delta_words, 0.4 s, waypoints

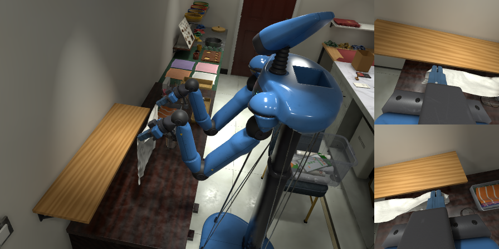R -95 818 1362, -77 63 14, 18 0 98, 2. L -153 818 1048, -77 63 14, 18 0 98, 2. Base. Camera 1247, 4 57 82, 100 -7 0

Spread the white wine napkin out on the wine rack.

R left 10 up 15 away 5 tipaway 0 open 3 L left 15 up 15 tipaway 0 open 2 B500499500
